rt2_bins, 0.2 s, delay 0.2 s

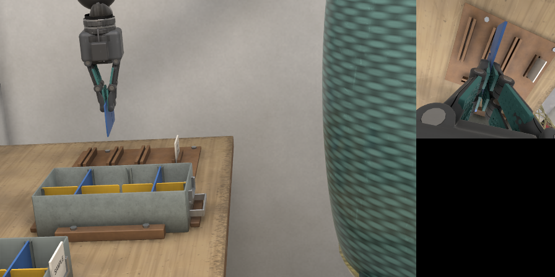R 793 -36 139, 1 0 -100, -71 -70 -1, 2. Camera -322 822 481, 67 -68 -30, -73 -68 -6

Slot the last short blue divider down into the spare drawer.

0 111 140 130 128 127 192 255
